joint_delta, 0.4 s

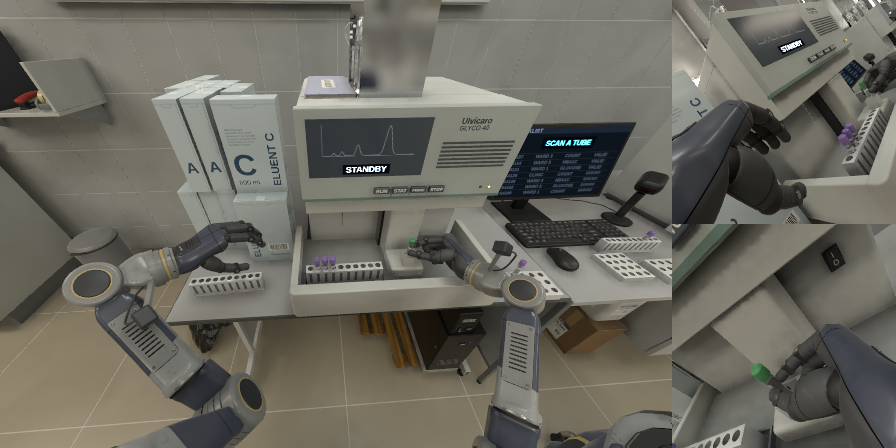R joints 49 18 -20 99 71 -69 25, 536 -239 139, 33 90 -27, 94 -34 1, 0, tips 15 37 124, 16 59 125, 7 44 66, -10 42 60, -22 41 54. L joints -9 35 46 107 64 -108 -52, 483 157 205, 41 -59 -70, -39 57 -72, 49, tips 15 -15 124, 21 -79 125, 4 -79 125, -12 -79 122, -28 -81 109. Torso joints 499. Camera 119 -6 574, 78 -5 -63, -7 -100 0

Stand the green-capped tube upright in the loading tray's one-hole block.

R500500500501499500501503t500497500i500503500m500500499l501500499 L500500500500500500500499t500500500i500500500m500501500r500500500l500500500
